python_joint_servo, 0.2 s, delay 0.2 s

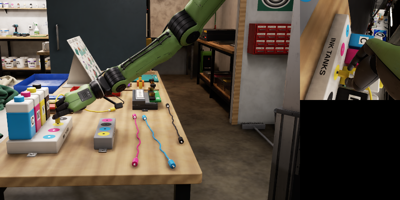R joints 4 39 41 13 -23, 456 -628 71, 36 -76 -54, 92 39 5, 8, tips 10 31 123, 16 65 125, 6 45 64, -10 42 57. Torso joints 935. Base. Camera 960 337 388, -67 -70 -24, -72 69 1
arm.servo_j([0.070, 0.676, 0.714, 0.223, -0.409])
arm.gripper.move(0.008)
arm.move_thumb(0.010, 0.031, 0.123)
arm.move_index(0.016, 0.065, 0.125)
arm.move_middle(0.006, 0.045, 0.064)
arm.move_ring(-0.010, 0.042, 0.057)
torso.move(0.935)
base.move(0.000, 0.000, 0.000)

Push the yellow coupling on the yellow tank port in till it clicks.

arm.servo_j([0.017, 0.706, 0.834, 0.121, -0.392])
arm.move_thumb(0.014, 0.030, 0.124)
arm.move_index(0.016, 0.063, 0.125)
arm.move_middle(0.006, 0.044, 0.070)
arm.move_ring(-0.010, 0.041, 0.065)
